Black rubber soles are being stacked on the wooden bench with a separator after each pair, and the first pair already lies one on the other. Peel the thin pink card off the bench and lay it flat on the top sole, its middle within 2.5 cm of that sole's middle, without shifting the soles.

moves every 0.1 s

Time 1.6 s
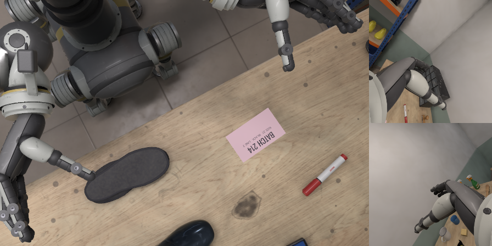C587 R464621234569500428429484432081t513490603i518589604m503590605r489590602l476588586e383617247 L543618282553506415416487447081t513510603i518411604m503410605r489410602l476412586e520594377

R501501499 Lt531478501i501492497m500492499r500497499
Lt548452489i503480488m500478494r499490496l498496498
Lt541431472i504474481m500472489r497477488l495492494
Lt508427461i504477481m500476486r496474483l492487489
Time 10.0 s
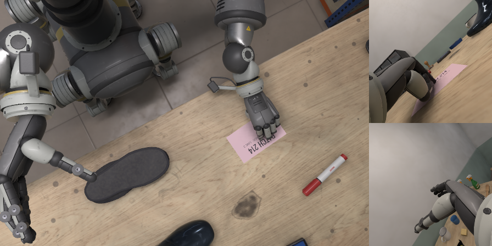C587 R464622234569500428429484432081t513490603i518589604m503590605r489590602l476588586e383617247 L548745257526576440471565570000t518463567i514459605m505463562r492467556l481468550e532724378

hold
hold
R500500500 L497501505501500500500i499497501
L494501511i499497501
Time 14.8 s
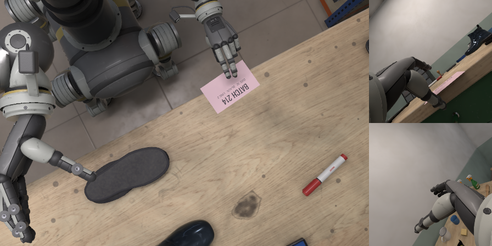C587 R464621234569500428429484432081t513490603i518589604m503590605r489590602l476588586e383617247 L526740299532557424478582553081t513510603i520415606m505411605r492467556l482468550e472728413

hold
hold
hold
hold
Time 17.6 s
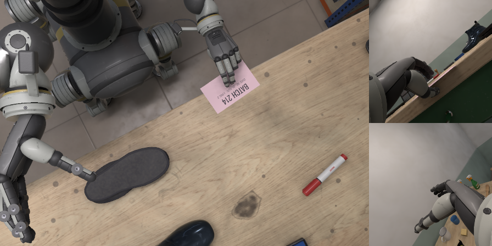C587 R464621234569500428429484432081t513490603i518589604m503590605r489590602l476588586e383617247 L527746293532557424478582553031t512481604i519436605m505440605r492467556l482468550e472733406

Lt500496500i500505500m500505500
Lt500496500i500505500m500505500
Lt500496500i500505500m500505500
Lt500496500i500505500m500505500
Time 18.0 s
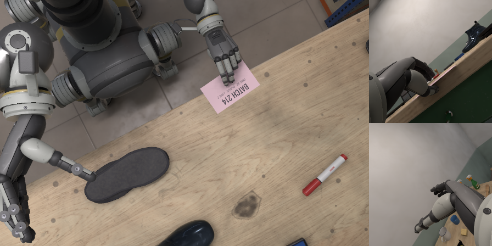C587 R464621234569500428429484432081t513490603i518589604m503590605r489590602l476588586e383617247 L527746293532557424478582553020t513477605i519442605m505446605r492467556l482468550e472733406

Lt500496500i500505500m500505500
Lt500496500i500505500m500505500
Lt500496500i500505500m500505500
Lt500495500i500505500m500505500
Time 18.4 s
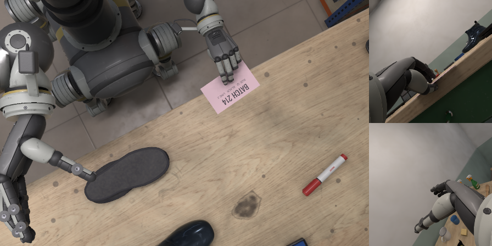C587 R464621234569500428429484432081t513490603i518589604m503590605r489590602l476588586e383617247 L527746293532557424478582553010t513472605i519448605m505452605r492467556l482468550e472733406

Lt500495500i500505500m500505500
Lt500495500i500505500m500505500
Lt500500499i500505500m500500499
Li500506500m500500499
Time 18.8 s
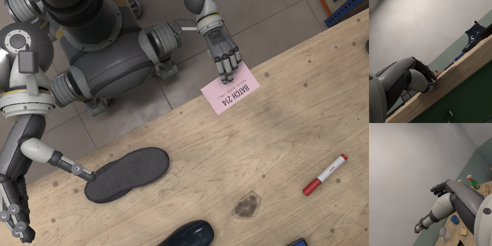C587 R464621234569500428429484432081t513490603i518589604m503590605r489590602l476588586e383617247 L527746293532557424478582553003t513470605i520454606m505454606r492467556l482468550e472733406

Lt500494498i500501499m500504498
Lt501487497i499503498m500507498r500499498l500499498
Lt501482495i499505497m499508497r500500497l501500498
Li499506497m499510495l501500498
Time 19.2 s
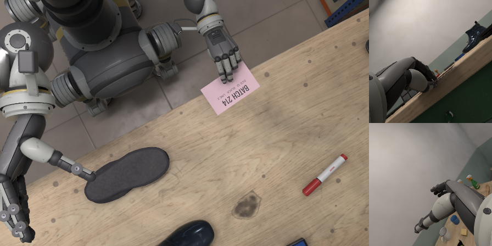C587 R464621234569500428429484432081t513490603i518589604m503590605r489590602l476588586e383617247 L527746293532557424479582552000t513467604i520455605m505454606r492466554l482467549e472733406

Lm499511494r500500498l501500498
Lt501487495m499510495r500500498
Lm498511495r500500498l500500498
hold
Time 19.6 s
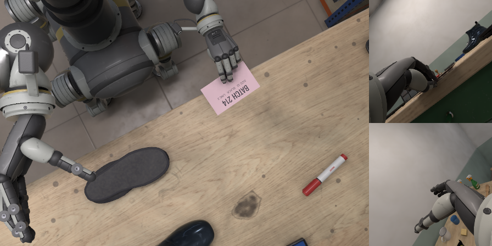C587 R464621234569500428429484432081t513490603i518589604m503590605r489590602l476588586e383617247 L527746293532556424479583552000t513466604i520455605m506454606r492467551l482467546e471733406

Lm499512494r500500498l500500498
L501501500t501488495m499510495r500500498
L501493498t501489496i498504498r500500498l500499498
L501484494t500490496i499503499r500499498
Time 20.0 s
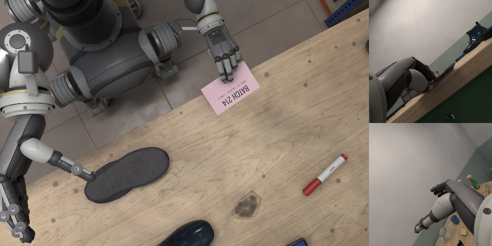C587 R464621234569500428429484432081t513490603i518589604m503590605r489590602l476588586e383617247 L527743292532557424479582552000t513465604i519456604m506456605r492467549l482466544e473733407

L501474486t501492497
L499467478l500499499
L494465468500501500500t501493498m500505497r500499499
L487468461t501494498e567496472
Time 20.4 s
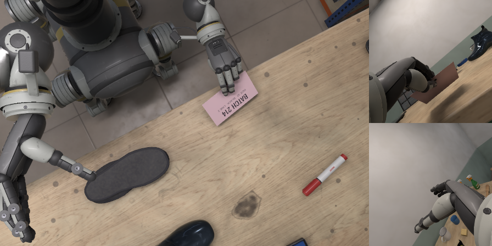C587 R464621234569500428429484432081t513490603i518589604m503590605r489590602l476588586e383617247 L527732283532557424479582553000t513465604i520455605m505458605r492466548l482465543e497730407

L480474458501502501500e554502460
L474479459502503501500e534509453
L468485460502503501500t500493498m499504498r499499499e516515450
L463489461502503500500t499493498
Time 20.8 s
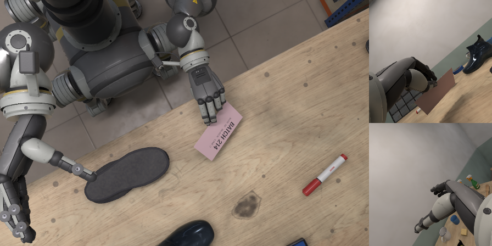C587 R464621234569500428429484432081t513490603i518589604m503590605r489590602l476588586e383617247 L514722264528559424480581556000t514464604i520456604m505460603r491465547l482465543e514733388

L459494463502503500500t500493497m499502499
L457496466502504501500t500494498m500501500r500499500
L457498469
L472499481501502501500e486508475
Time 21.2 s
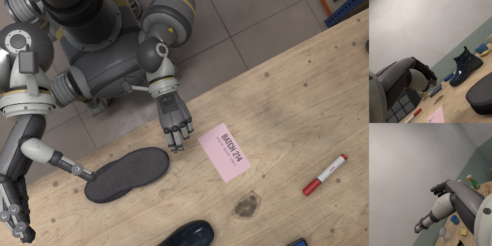C587 R464621234569500428429484432081t513490603i518589604m503590605r489590602l476588586e383617247 L496721250525561425481579558000t514463604i520456605m505459604r491464547l482465543e506741368

hold
hold
L501501501t500495498
Lt499499499i500501500m499500500r500500501
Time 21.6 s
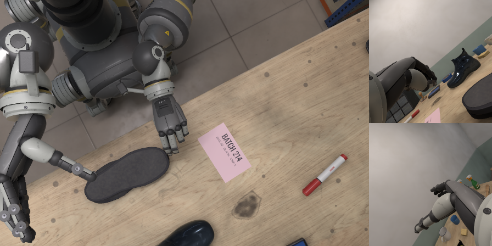C587 R464621234569500428429484432081t513490603i518589604m503590605r489590602l476588586e383617247 L495721249524562425482579559000t514463604i520456605m505459604r491464547l482465543e506741366

Lt500499500i500499501l500500501
Lt511494498i503485503m500496503r500502502
Lt529483491i506459499m502471507r500504519l502503506
Lt536472480i506437484m501438500r497483547l499497530
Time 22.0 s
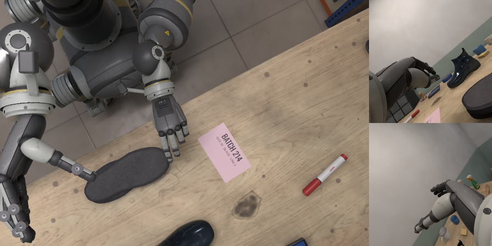C587 R464621234569500428429484432081t513490603i518589604m503590605r489590602l476588586e383617247 L495721249524562425482579559008t535454599i525427607m506441611r492469560l483468548e506741366

Lt526465470i502444476m499425482r494437546l490467543
L500500500t508465466i498469481m497445475r494411512l481433522
Lt498477477i496489490m498474481l486436497
Lt496489489i497496496m499494495r500478488l493470489
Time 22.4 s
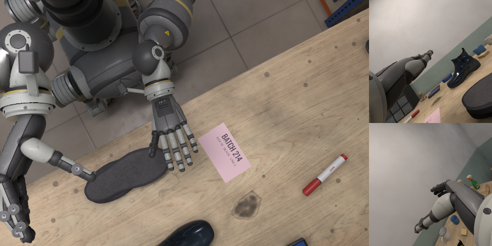C587 R464621234569500428429484432081t513490603i518589604m503590605r489590602l476588586e383617247 L495721249524562425482579559025t552416564i523383585m504374588r485382587l466404578e506741366

Lt495500501i494510509m499510508r500499498l499493494
Lt495513509i492537522m499549518r501528513l501510506
Lt488525511i492563521m501579496r504566503l508540509
Lt480535505i497561509m502571466r505574475l514561488
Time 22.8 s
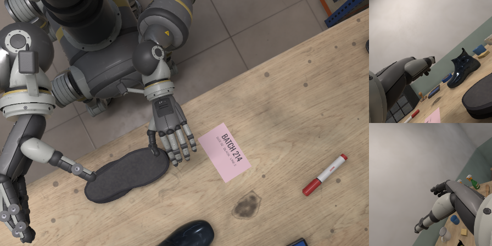C587 R464621234569500428429484432081t513490603i518589604m503590605r489590602l476588586e383617247 L495721249524562425482579559000t544427573i514418606m504426605r487417600l468418585e506741366

Lt475534496i500538500m501538461r504549457l513549469
Li500514498r502517466l511522467
Lt489513496i500504499
Lm500500495r500501495l501500494
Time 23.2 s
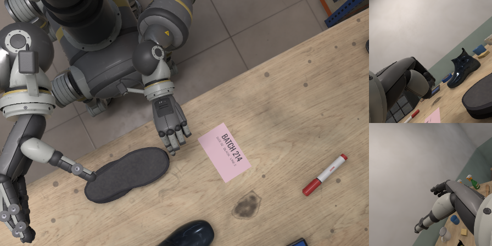C587 R464621234569500428429484432081t513490603i518589604m503590605r489590602l476588586e383617247 L495721249524562425482579559000t519461569i514456606m505464566r492467557l482468552e506741366

L503501499t498502499i500503499r500500498l500500497
L513503497502499501500t499501499i500503499
L524506495504499501500
L535511492505499502500
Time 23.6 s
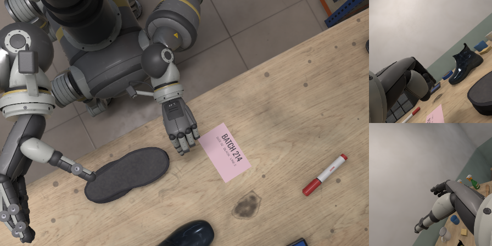C587 R464621234569500428429484432081t513490603i518589604m503590605r489590602l476588586e383617247 L502723248524565427480576562000t518463567i515461604m505463562r491466555l481468550e509740365

L542516490506498502500
L545521490507498503500
L544525490507498503500e526486498
L538529491507498502500
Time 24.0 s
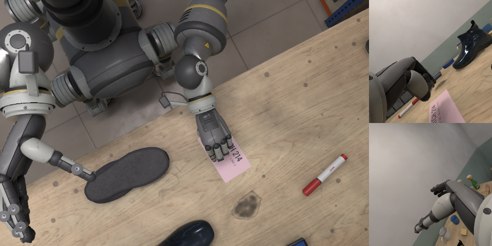C587 R464621234569500428429484432081t513490603i518589604m503590605r489590602l476588586e383617247 L521733244523572435475569568000t518463567i515461604m505463562r491466555l481468550e520734364

L530529493506498502500
L520526495505499502500
L512520498503499501500
L505511499
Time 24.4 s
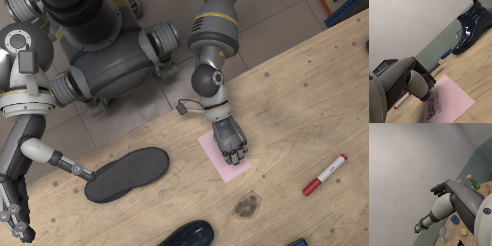C587 R464621234569500428429484432081t513490603i518589604m503590605r489590602l476588586e383617247 L529743242523577440473564572000t518463567i515461604m505463562r491466555l481468550e523733363

hold
hold
hold
hold
